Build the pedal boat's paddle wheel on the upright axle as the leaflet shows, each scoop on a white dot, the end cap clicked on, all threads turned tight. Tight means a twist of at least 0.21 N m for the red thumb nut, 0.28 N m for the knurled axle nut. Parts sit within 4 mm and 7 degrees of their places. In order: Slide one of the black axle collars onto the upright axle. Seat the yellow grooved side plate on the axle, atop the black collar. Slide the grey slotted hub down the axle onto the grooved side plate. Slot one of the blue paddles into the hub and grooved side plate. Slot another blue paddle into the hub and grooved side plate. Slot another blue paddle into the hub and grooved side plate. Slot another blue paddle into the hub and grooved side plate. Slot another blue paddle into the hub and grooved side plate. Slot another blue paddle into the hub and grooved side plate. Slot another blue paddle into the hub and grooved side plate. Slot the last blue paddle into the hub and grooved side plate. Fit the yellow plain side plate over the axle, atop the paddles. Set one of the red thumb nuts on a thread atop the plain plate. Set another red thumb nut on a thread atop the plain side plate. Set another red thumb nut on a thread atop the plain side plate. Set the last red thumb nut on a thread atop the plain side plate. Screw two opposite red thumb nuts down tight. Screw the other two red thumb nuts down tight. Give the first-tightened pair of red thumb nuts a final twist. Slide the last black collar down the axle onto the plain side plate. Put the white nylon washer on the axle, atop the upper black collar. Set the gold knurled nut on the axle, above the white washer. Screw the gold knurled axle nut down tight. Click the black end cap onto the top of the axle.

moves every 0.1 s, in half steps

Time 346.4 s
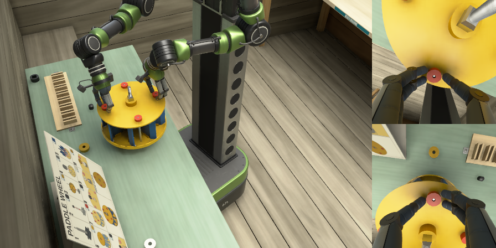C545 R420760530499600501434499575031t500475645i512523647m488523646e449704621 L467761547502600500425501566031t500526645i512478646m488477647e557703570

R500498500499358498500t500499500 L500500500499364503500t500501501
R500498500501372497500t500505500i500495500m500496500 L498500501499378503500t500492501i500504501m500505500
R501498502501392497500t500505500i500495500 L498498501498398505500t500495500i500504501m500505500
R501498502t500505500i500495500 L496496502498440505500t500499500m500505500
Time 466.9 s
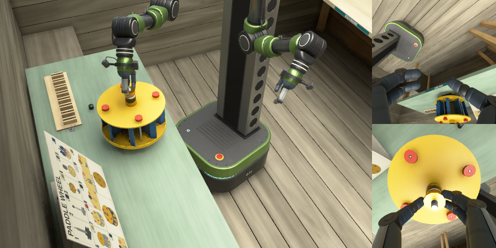C545 R443749538501600500511500599031t500475645i512522646m488524646e474717633 L581757536467594511466500406045t500532629i512470630m488469631e567744614

hold
hold
hold
R504496500500476500500t500509498i500494499m500492498
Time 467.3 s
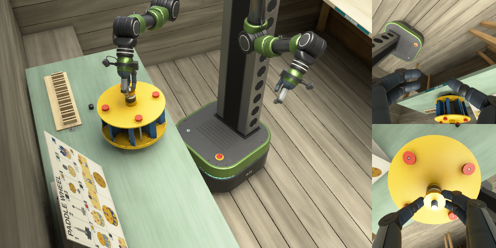C545 R443749538500600500513500599031t500475645i512522646m488524646e474718633 L581757536467594511466500406045t500532629i512470630m488469631e567744613

R505494502500448500500t500503499i500498499m500497499
R505494502500408500500t500499500i500501500m500501500
R505494502500376500500t500498500i500502500m500502500
R504496503500356500500t500497500i500503500m500504500
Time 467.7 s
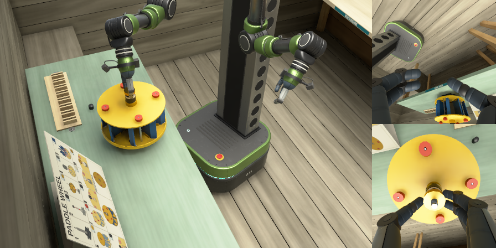C545 R444749538500600501462499593036t500472645i512525646m488526646e471715632 L581757536467594511466500406045t500532629i512470630m488469631e567744614

R501496502499348498500t500497500i500503500m500505500
R498496501498346496500t500497500i500506500m500505500
R498496501498350496500t500504500i500501500m500496500
R502496504498372496500t500504500m500495500
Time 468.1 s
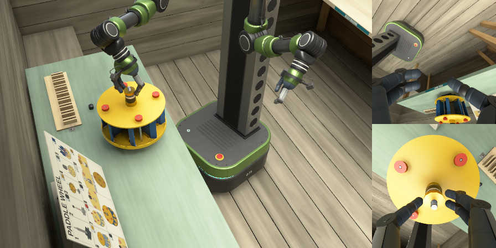C545 R443749538499600501405499531040t500471645i512529646m488528646e464701623 L581757536467594511466500406045t500532629i512470630m488469631e567744614

R504496505498404496500i500501500
R504496505499462498500t500498500i500501500m500495500
R502498504499520498500t500503499i500497499m500497499
R502500504500578500500t500507498i500494499m500495498
